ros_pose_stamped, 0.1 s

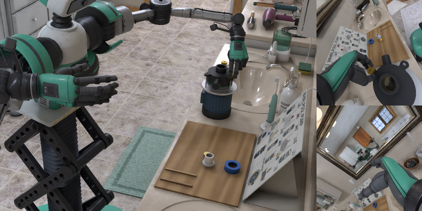R 426 -334 585, 31 95 -4, 95 -31 6, 96, tips 15 -12 123, 21 106 124, 4 106 125, -13 107 122, -28 104 102. L 462 540 227, -2 1 -100, -49 87 2, 22, tips 15 -28 124, 24 -65 125, 5 -65 125, -10 -42 56, -22 -41 51. Base. Camera 1015 -1106 1077, -41 75 -51, 87 50 4
right_pose: {position: {x: 0.4262, y: -0.3336, z: 0.5848}, orientation: {x: -0.570, y: -0.443, z: -0.572, w: 0.389}}
right_gripper: {position: 0.0960}
right_thumb: {thumb_x: 0.0149, thumb_y: -0.0120, thumb_z: 0.1231}
right_index: {index_x: 0.0211, index_y: 0.1056, index_z: 0.1242}
right_middle: {middle_x: 0.0039, middle_y: 0.1063, middle_z: 0.1253}
right_ring: {ring_x: -0.0125, ring_y: 0.1067, ring_z: 0.1216}
right_little: {little_x: -0.0281, little_y: 0.1044, little_z: 0.1022}
left_pose: {position: {x: 0.4616, y: 0.5402, z: 0.2267}, orientation: {x: 0.254, y: -0.967, z: -0.007, w: 0.007}}
left_gripper: {position: 0.0220}
left_thumb: {thumb_x: 0.0153, thumb_y: -0.0280, thumb_z: 0.1241}
left_index: {index_x: 0.0240, index_y: -0.0647, index_z: 0.1249}
left_middle: {middle_x: 0.0050, middle_y: -0.0653, middle_z: 0.1251}
left_ring: {ring_x: -0.0099, ring_y: -0.0415, ring_z: 0.0561}
left_little: {little_x: -0.0218, little_y: -0.0415, little_z: 0.0507}
base: {forward: 0.0000, left: 0.0000, turn_left: 0.000}

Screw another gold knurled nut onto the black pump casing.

right_pose: {position: {x: 0.4258, y: -0.3338, z: 0.5849}, orientation: {x: -0.570, y: -0.443, z: -0.572, w: 0.389}}
left_pose: {position: {x: 0.4606, y: 0.5385, z: 0.2274}, orientation: {x: 0.488, y: -0.873, z: -0.002, w: 0.006}}
left_gripper: {position: 0.0284}
left_thumb: {thumb_x: 0.0162, thumb_y: -0.0251, thumb_z: 0.1241}
left_index: {index_x: 0.0241, index_y: -0.0683, index_z: 0.1250}
left_middle: {middle_x: 0.0050, middle_y: -0.0693, middle_z: 0.1251}
left_ring: {ring_x: -0.0100, ring_y: -0.0411, ring_z: 0.0562}
left_little: {little_x: -0.0214, little_y: -0.0415, little_z: 0.0507}
base: {forward: -0.0001, left: 0.0001, turn_left: 0.000}
